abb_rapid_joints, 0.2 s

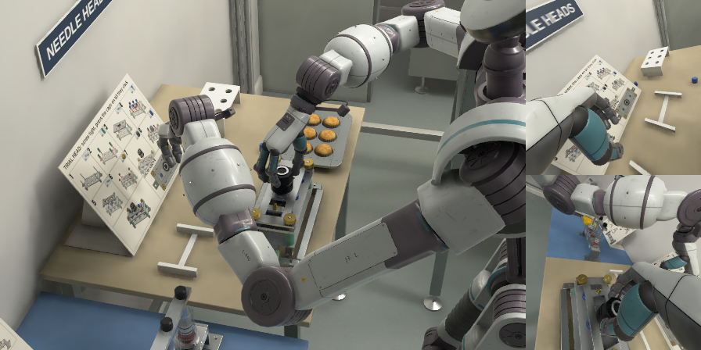R joints 63 59 -66 131 60 -60 17, 502 -101 174, 1 0 -100, 61 80 1, 44, tips 26 26 153, 34 88 155, 8 92 155. L joints 59 17 -43 94 39 -82 13, 748 -43 193, 0 0 -100, -82 58 0, 38, tips 21 -29 153, 34 -87 154, 9 -87 154. Torso joints 554. Base. Camera 93 1259 1349, 25 -73 -64, -95 -30 -3
T_ROB_R: MoveAbsJ [63.3,58.5,-65.6,131.4,59.8,-59.8,17.3], vmax, fine, tool0;
T_ROB_R: g_MoveTo 43.9;
T_ROB_R: Set_thumb [26.0,25.8,153.2];
T_ROB_R: Set_index [34.1,87.8,154.6];
T_ROB_R: Set_middle [8.4,92.3,155.4];
T_ROB_L: MoveAbsJ [59.4,17.1,-43.1,94.4,39.0,-81.9,12.8], vmax, fine, tool0;
T_ROB_L: g_MoveTo 38.2;
T_ROB_L: Set_thumb [21.3,-28.7,153.1];
T_ROB_L: Set_index [33.9,-87.4,154.3];
T_ROB_L: Set_middle [9.3,-87.2,154.1];
Set_torso [553.5];
Set_base [0.0,0.0,0.0];

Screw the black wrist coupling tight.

T_ROB_R: MoveAbsJ [61.9,59.1,-64.7,132.9,54.6,-61.3,24.6], vmax, fine, tool0;
T_ROB_R: g_MoveTo 28.9;
T_ROB_R: Set_thumb [20.3,46.5,148.3];
T_ROB_R: Set_index [32.7,77.0,152.4];
T_ROB_R: Set_middle [8.1,75.8,150.3];
T_ROB_L: MoveAbsJ [59.4,16.9,-43.3,94.2,38.9,-81.9,12.9], vmax, fine, tool0;
T_ROB_L: g_MoveTo 38.1;
T_ROB_L: Set_thumb [21.2,-28.8,153.1];
T_ROB_L: Set_index [33.2,-87.8,154.3];
T_ROB_L: Set_middle [9.4,-87.1,154.1];
Set_base [-0.2,0.1,0.0];
